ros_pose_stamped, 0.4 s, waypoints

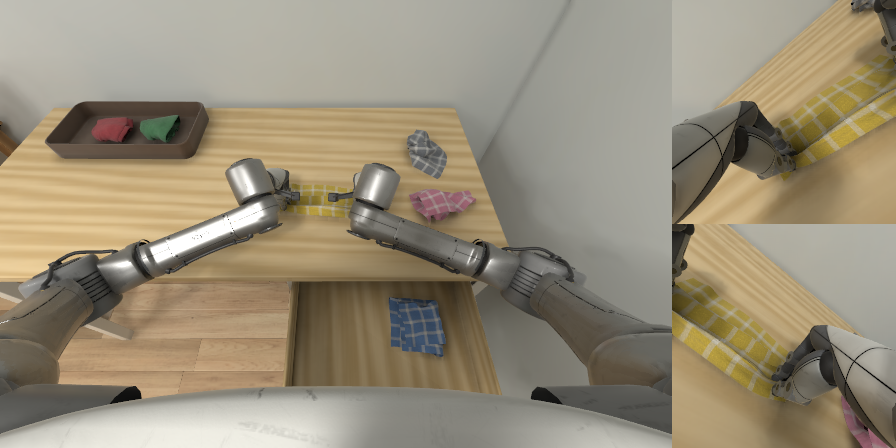R 603 -64 837, 0 0 -100, 100 -2 0, 0, tips 16 39 135, 25 53 135, 6 57 136, -11 52 131. L 615 145 838, 0 0 -100, -100 8 0, 0, tips 17 -40 136, 26 -53 135, 7 -55 135, -12 -51 131. Base. Head 0 56. Camera 125 1 1459, 56 0 -83, 0 -100 0
right_pose: {position: {x: 0.6031, y: -0.0642, z: 0.8372}, orientation: {x: -0.714, y: -0.700, z: 0.000, w: 0.002}}
right_gripper: {position: 0.0001}
right_thumb: {thumb_x: 0.0165, thumb_y: 0.0387, thumb_z: 0.1353}
right_index: {index_x: 0.0250, index_y: 0.0532, index_z: 0.1354}
right_middle: {middle_x: 0.0065, middle_y: 0.0567, middle_z: 0.1356}
right_ring: {ring_x: -0.0112, ring_y: 0.0515, ring_z: 0.1315}
left_pose: {position: {x: 0.6146, y: 0.1446, z: 0.8376}, orientation: {x: -0.677, y: 0.736, z: -0.003, w: 0.001}}
left_gripper: {position: 0.0000}
left_thumb: {thumb_x: 0.0167, thumb_y: -0.0399, thumb_z: 0.1356}
left_index: {index_x: 0.0259, index_y: -0.0526, index_z: 0.1351}
left_middle: {middle_x: 0.0072, middle_y: -0.0550, middle_z: 0.1352}
left_ring: {ring_x: -0.0118, ring_y: -0.0513, ring_z: 0.1313}
base: {forward: 0.0000, left: 0.0000, turn_left: 0.000}
head: {pan: 0.001, tilt: 0.976}

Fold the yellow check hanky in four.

right_pose: {position: {x: 0.6044, y: -0.0644, z: 0.8402}, orientation: {x: -0.713, y: -0.701, z: 0.002, w: 0.002}}
right_gripper: {position: 0.0000}
right_thumb: {thumb_x: 0.0183, thumb_y: 0.0584, thumb_z: 0.1293}
right_index: {index_x: 0.0226, index_y: 0.0440, index_z: 0.1324}
right_middle: {middle_x: 0.0060, middle_y: 0.0510, middle_z: 0.1329}
right_ring: {ring_x: -0.0112, ring_y: 0.0514, ring_z: 0.1315}
left_pose: {position: {x: 0.6147, y: 0.1450, z: 0.8401}, orientation: {x: -0.677, y: 0.736, z: -0.001, w: -0.001}}
left_thumb: {thumb_x: 0.0187, thumb_y: -0.0600, thumb_z: 0.1286}
left_index: {index_x: 0.0228, index_y: -0.0452, index_z: 0.1320}
left_middle: {middle_x: 0.0066, middle_y: -0.0501, middle_z: 0.1331}
left_ring: {ring_x: -0.0118, ring_y: -0.0512, ring_z: 0.1313}
base: {forward: 0.0000, left: -0.0001, turn_left: 0.000}
